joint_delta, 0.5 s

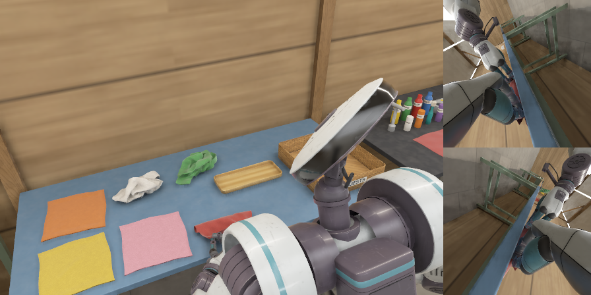R joints 22 38 -42 120 -29 -16 -32, 596 -42 825, 99 -1 -11, 0 100 -5, 0, tips 21 50 153, 31 62 155, 6 61 153. L joints 11 38 -27 120 -4 -2 -53, 588 112 829, 99 0 -10, 0 100 -7, 0, tips 26 -51 154, 28 -69 154, 8 -59 153. Torso joints 482. Base. Camera -342 420 1898, 78 -30 -55, -38 -92 -4

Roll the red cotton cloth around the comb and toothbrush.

R489506511504497508503500t504522490i498485493m500499498 L493506507502501507502500t499476489i501513494m498502498 B500500500
